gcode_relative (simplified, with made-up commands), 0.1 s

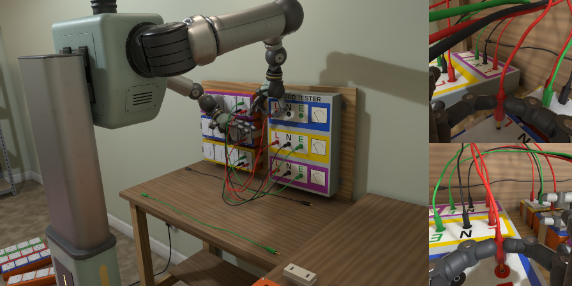R 653 -87 324, 8 18 -98, -6 98 17, 5, tips 0 -13 129, 23 78 145, 0 10 131, -23 78 145. L 651 65 199, 6 -76 -64, 2 64 -76, 5, tips 0 12 129, 23 -78 145, 0 -10 132, -23 -78 145. Base. Camera -456 -908 626, 67 69 -28, 70 -71 -6

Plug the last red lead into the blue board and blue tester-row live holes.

T1 G91 G1 X2.4 Y0.3 Z0.1 A0.0 B0.0 C0.0 S0.0
T2 G91 G1 X1.7 Y0.7 Z0.3 A0.0 B0.0 C0.0 S0.0
